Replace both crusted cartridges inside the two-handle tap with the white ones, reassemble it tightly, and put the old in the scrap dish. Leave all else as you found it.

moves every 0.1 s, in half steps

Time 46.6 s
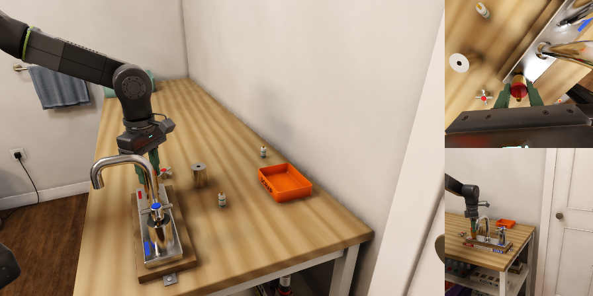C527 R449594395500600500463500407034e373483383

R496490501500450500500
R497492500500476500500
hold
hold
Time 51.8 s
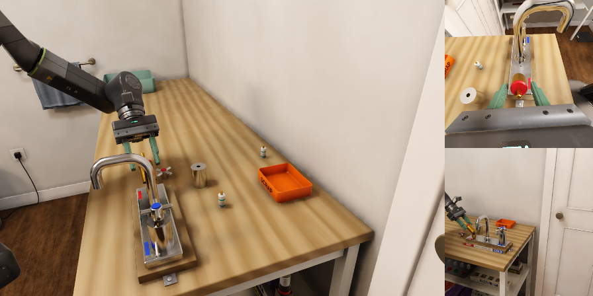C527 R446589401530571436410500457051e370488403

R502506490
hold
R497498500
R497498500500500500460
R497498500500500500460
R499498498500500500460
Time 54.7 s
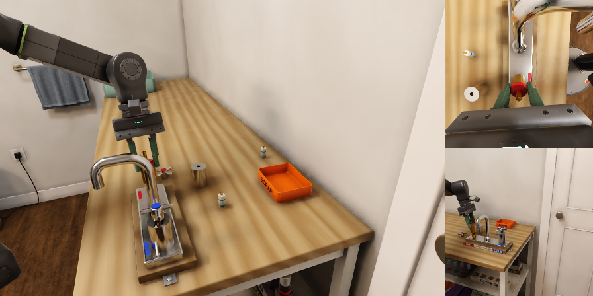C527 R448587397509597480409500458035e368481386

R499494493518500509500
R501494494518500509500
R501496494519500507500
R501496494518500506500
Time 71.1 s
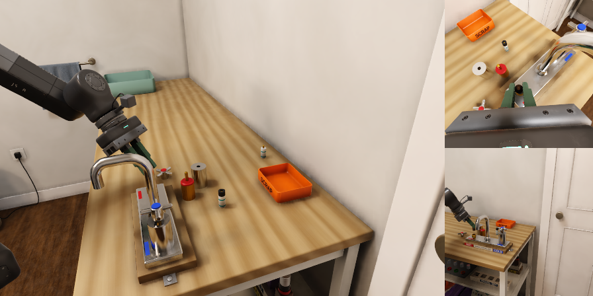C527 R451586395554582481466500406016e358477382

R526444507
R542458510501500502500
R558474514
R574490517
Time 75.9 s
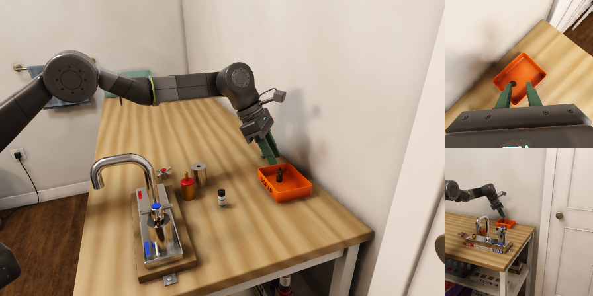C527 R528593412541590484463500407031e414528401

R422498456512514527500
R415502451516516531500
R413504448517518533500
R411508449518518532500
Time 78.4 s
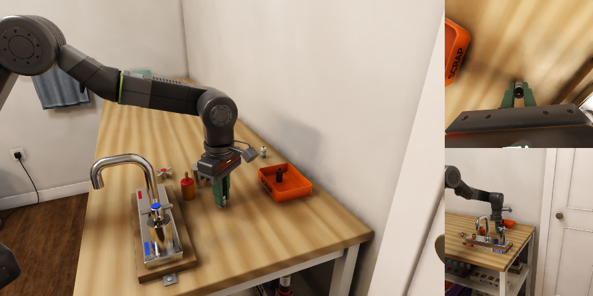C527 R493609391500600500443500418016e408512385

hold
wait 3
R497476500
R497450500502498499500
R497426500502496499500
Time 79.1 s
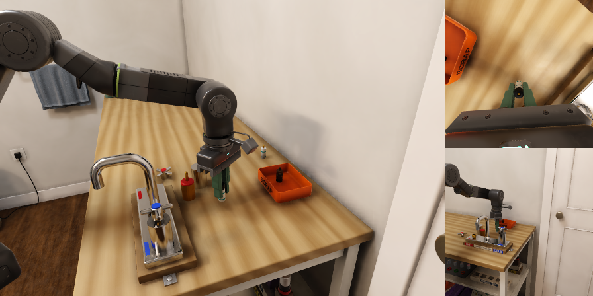C527 R493602391500600500443500418016e407510385

R494414499500496500500
R490420500
R480434501500496500500
R470450501
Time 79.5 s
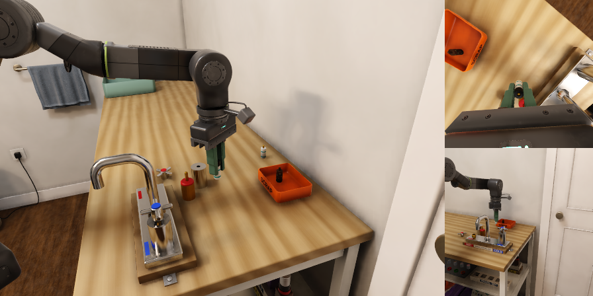C527 R490586391501600500446500416016e402504384

R461458503500496500500
R451472507
R440486508500496500500
R422500510500494500500
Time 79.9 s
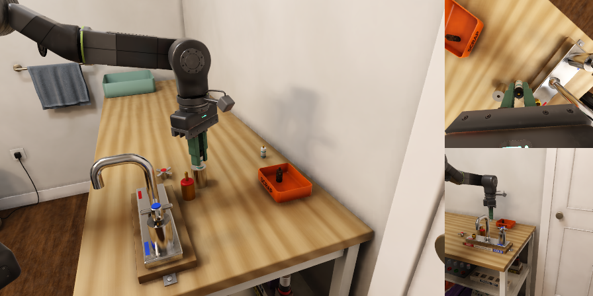C527 R479582393501600500448500414016e392495383

R410508510500494500500
R400516510500494500500
R396520513500494500500
R405524511500494503500
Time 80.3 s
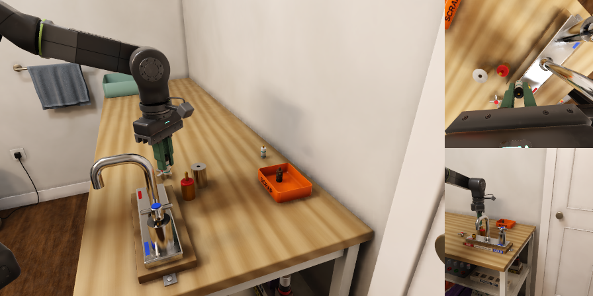C527 R458586395501600500452501412016e378485382

R420530509
R445534506500498500500
R467532504500498500500
R486520501
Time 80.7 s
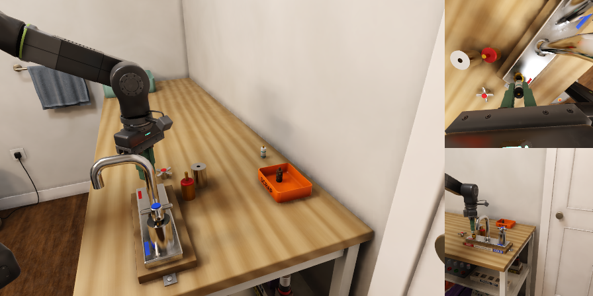C527 R447593396500600500454500411016e372482382

hold
R497498500
hold
hold
R502500499
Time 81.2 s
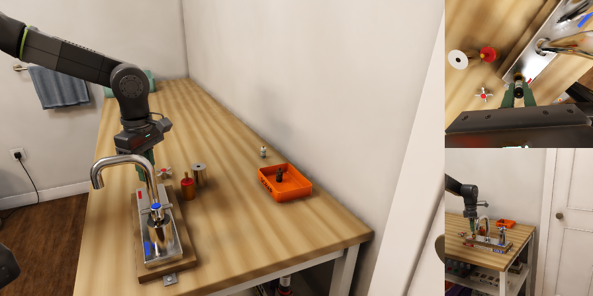C527 R447593396500600500454500411016e372482383

R505502496
R506504495
R506506495
R503508497
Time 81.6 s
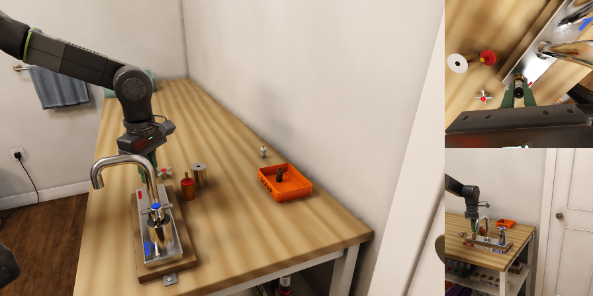C527 R449595395500600500454500411016e374483383

R500510500
R497510500
R497510500
R497510500
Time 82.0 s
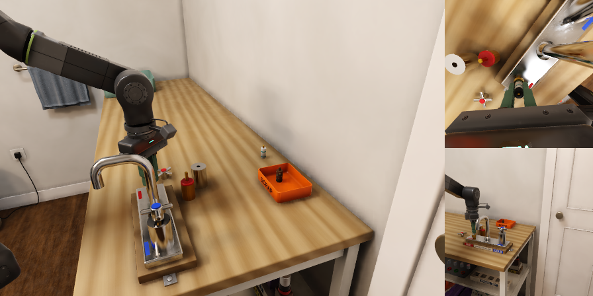C527 R449597395500600500454500411016e375484383

R497512500
R497514500
R497516500
R497518500
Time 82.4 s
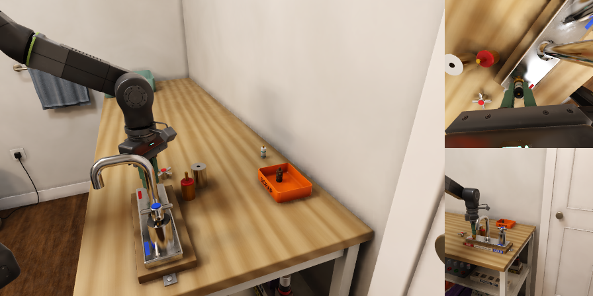C527 R449599395500600500454500411016e376484383

R497518500
R497518500
R497520500
R497520500500500500500
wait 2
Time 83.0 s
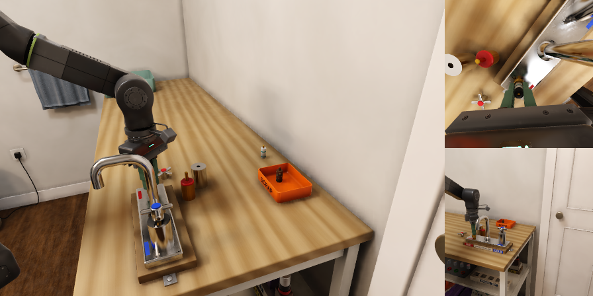C527 R449599395500600500454500411016e376485384

R497510500
R497500500
R497498500
hold
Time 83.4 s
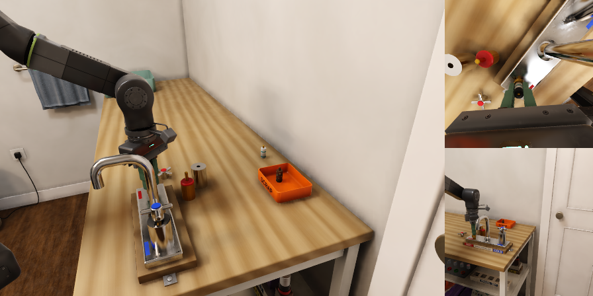C527 R449599395500600500454500411016e376485384

R497496500
hold
R497496500500500500514
hold
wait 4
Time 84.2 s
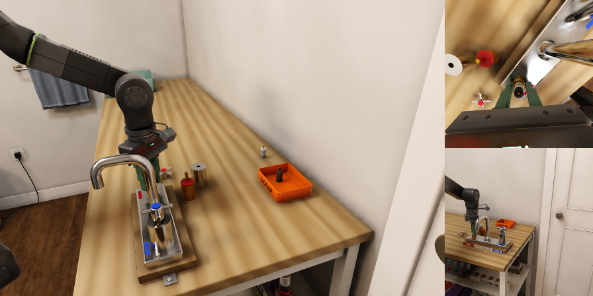C527 R449599395500600500454500411030e376484384

R499500498
hold
hold
hold
R497482500500500500517
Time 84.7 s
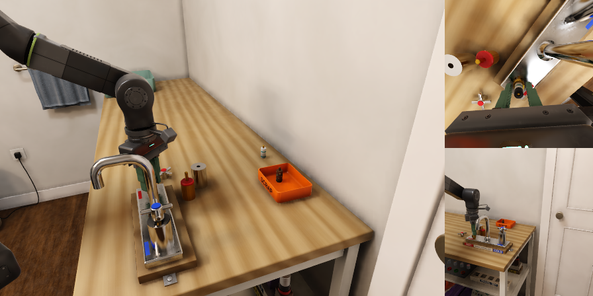C527 R449599395500600500454500411030e376484384

R497464500
R498448501500502500500
R501444502500506500500
R512456505500516500500
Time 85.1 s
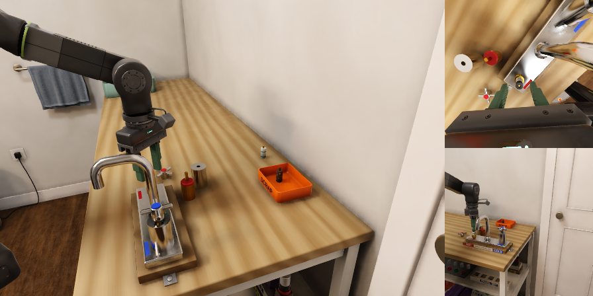C527 R449589395500600500452500412047e372482382

R526470510500526500500
R544488513500538500500
R558498517500552500500
R566510520500560500500
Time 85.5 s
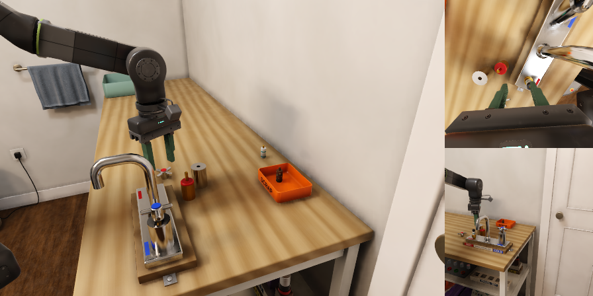C527 R459586398500600500429500429047e377485384

R566518523502558499500
R548522517502544499500
R529520510499526498500
R511510504499512498500
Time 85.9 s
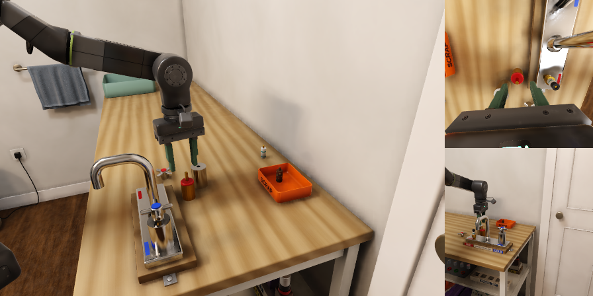C527 R470590402500600500410500457047e387492387

hold
hold
R497514500
R499532498
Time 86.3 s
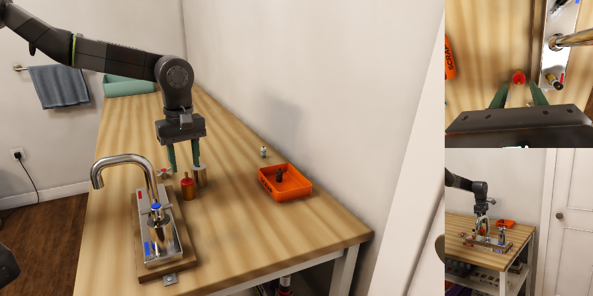C527 R470592402500600500409500458047e388493388

R499548498
R497554500
R497546500
R497532500
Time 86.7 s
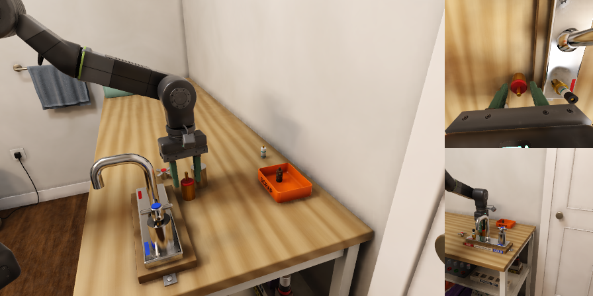C527 R471603402500600500409500458047e392496389

R497514500
R497504500
hold
R497498500500500500460
R497498500500500500460
R499498498500500500460
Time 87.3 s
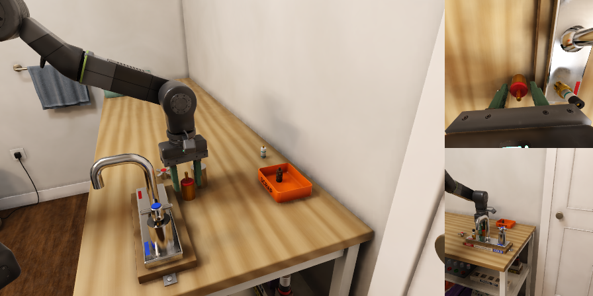C527 R470605402500600500409500458047e393497390

hold
R497496500502500499460
R497496500502500499490
R497496500500500500490
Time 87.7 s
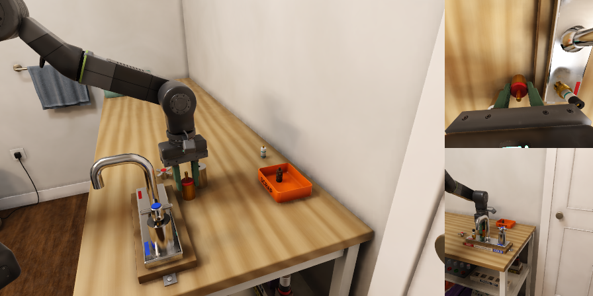C527 R470605402500600500409500458034e393497389

R497498500500500500490
hold
hold
hold
hold
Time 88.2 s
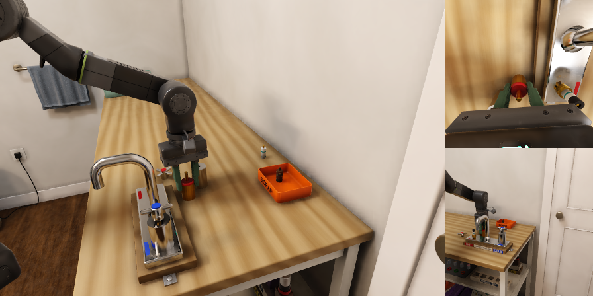C527 R470605402500600500409500458034e393497389

R497476500500492500500
R496454498500482500500
R488434495500466500500
R479426494500452500500
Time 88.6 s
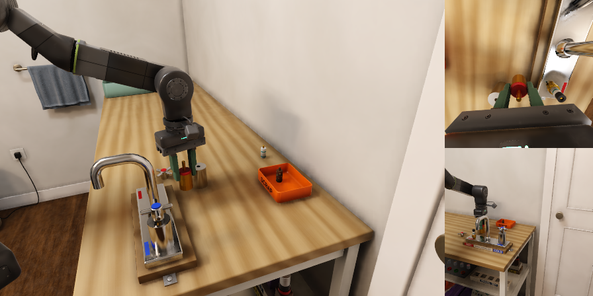C527 R469595402500600500419500441034e389494388

R470430491500444500500
R459440488500438500500
R448446484500434500500
R438454481500434500500
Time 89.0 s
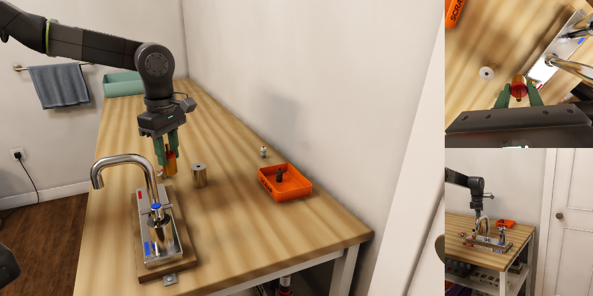C527 R460582399500600500455500411034e378486384

R435468481500444500500
R442482483500456500500
R460500489500468500500
R476514494500480500500
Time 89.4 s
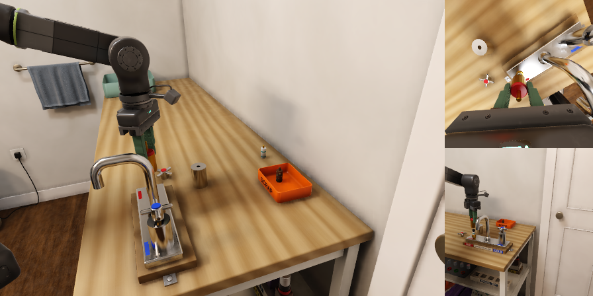C527 R449580396500600500484500401034e368480380

R489514496
R496504498500498500500
hold
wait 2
R497500500
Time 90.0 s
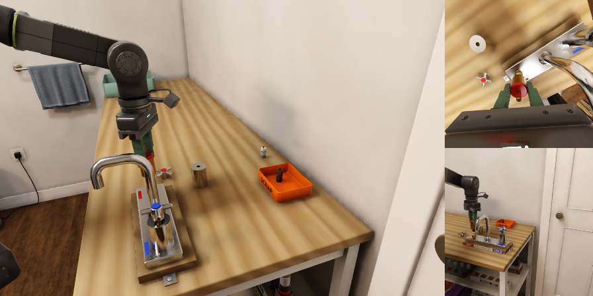C527 R449582395500600500486500401034e368480380

R498504501
R500508500
R499508498
R497508500
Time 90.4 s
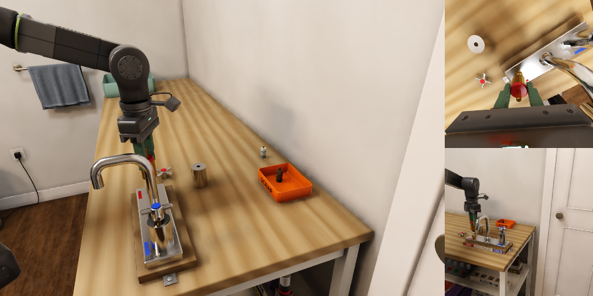C527 R449584395500600500486500401034e369481381

R497508500
R497508500
R497508500
R497510500
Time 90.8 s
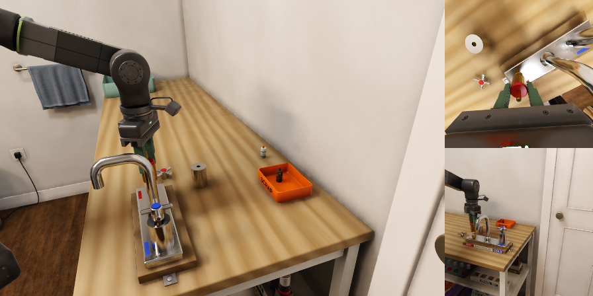C527 R449586395500600500486500401034e370481381

R497510500
R497508500
R497508500
R497508500
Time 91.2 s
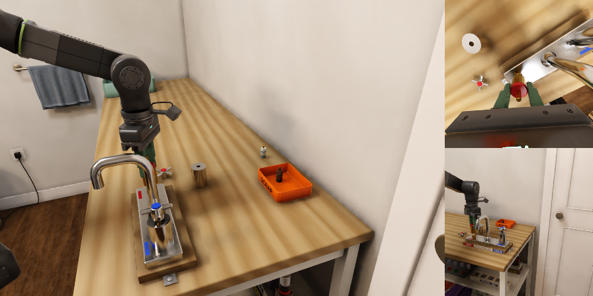C527 R449589395500600500486500401034e371482382

R497508500
R497508500
R497510500
R497510500
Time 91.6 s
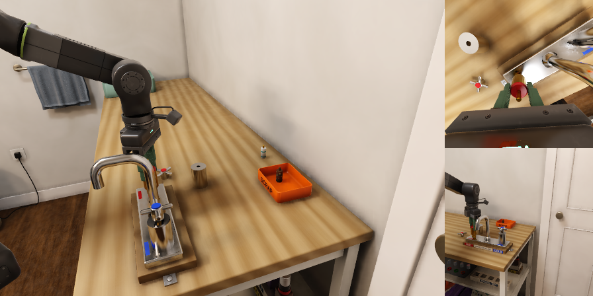C527 R449592395500600500486500401034e372482382

R497508500
R497508500
R497508500
R497506500
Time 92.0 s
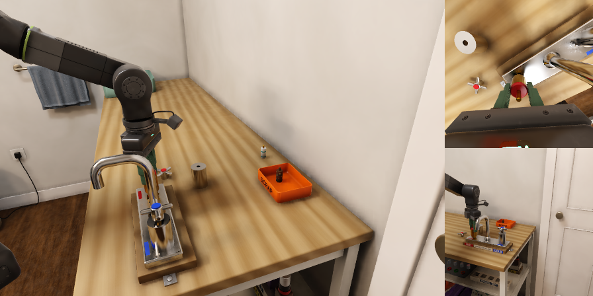C527 R449594395500600500486500401034e373483382

hold
hold
R497502500500520500500
R497502500500544500500
R497502500500574500500
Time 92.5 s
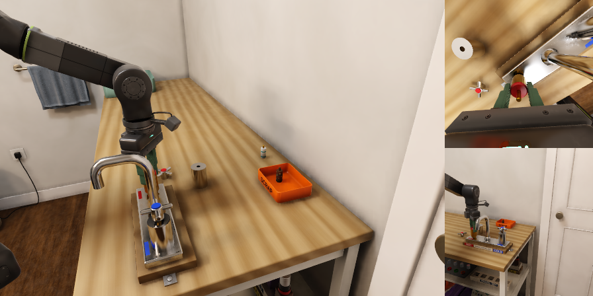C527 R449594395500600500471500404034e373483383

R497502500500598500500
R497502500498610501500
R497502500498612501500
R497500500500612500500
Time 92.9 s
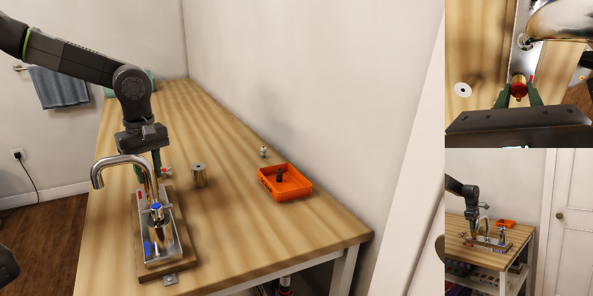C527 R449594395500600500412500452034e373483383

R497500500500614500500
R497500500501614502500
R497500500501612502500
R497500500501610502500
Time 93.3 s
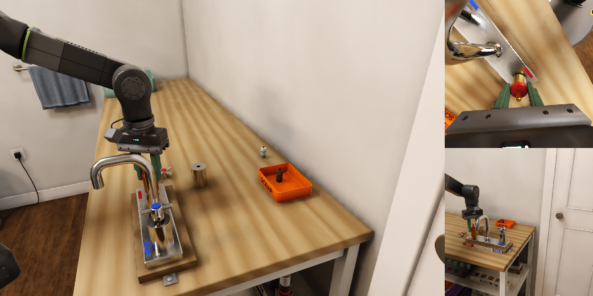C527 R449594395500600500406500534034e373483383

R497500500501612502500
R497500500501612502500
R497500500501612502500
R497500500501612502500
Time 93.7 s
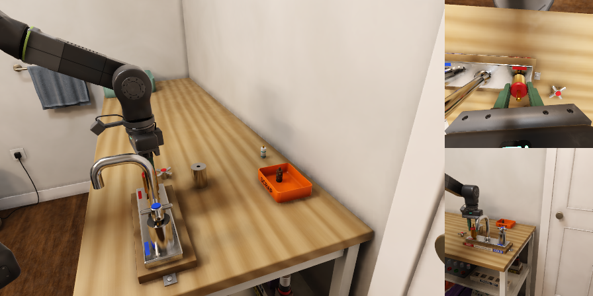C527 R449594395500600500463500593034e373483383

R497500500501612502500
R497500500501612502500
R497500500501612502500
R497500500500612500500
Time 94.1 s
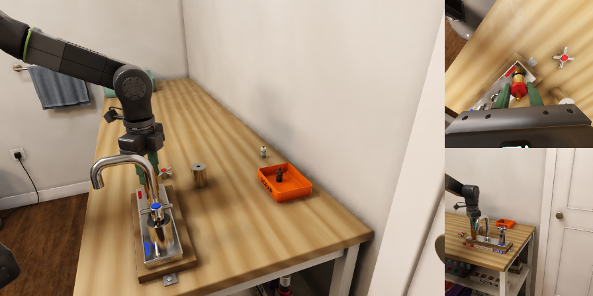C527 R449594395500600500545500589034e374483383

R497500500500612500500
R497500500500612500500
R497500500500610500500
R497500500500610500500
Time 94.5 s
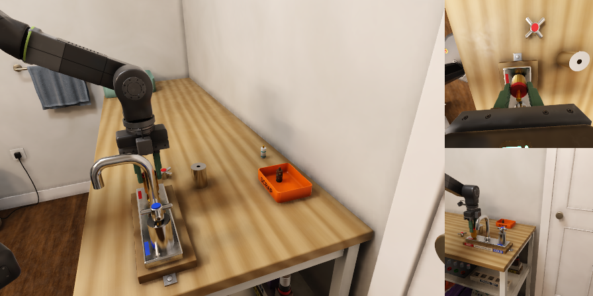C527 R449594395500600500596500526034e374483383

R497500500500604500510
R497500500500566500509
R497500500500524500500
hold
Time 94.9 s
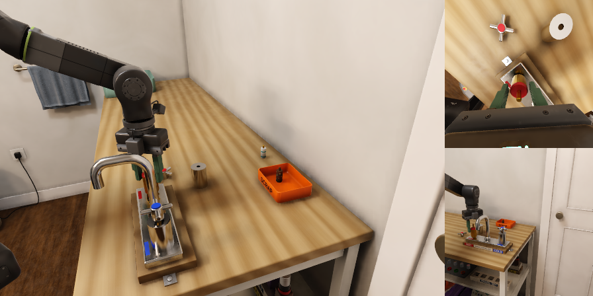C527 R449594395500600500597500476044e374483383

hold
hold
hold
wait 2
R500498500500452500500
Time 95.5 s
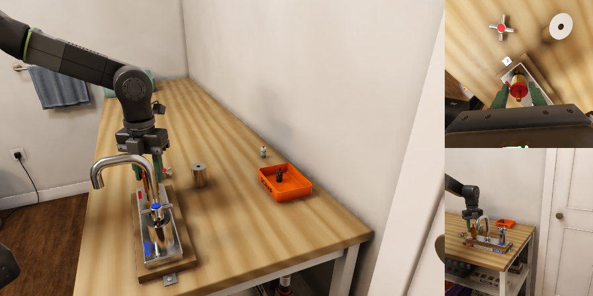C527 R449594395499600500598501481043e374483383

R500498500500406500500
R497498500500390500500
R497498500502388499500
R497498500502388499500
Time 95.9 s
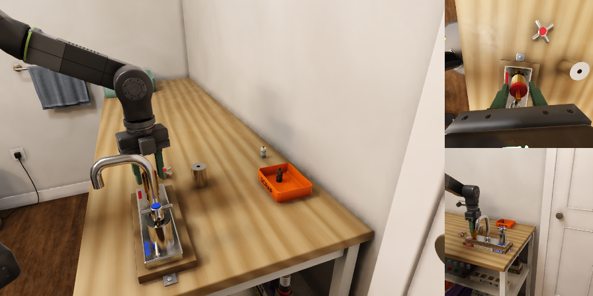C527 R449594395500600500580500559043e374483383

R497498500500388500500
R497498500500386500500
R497498500500386500500
R497498500500388500500
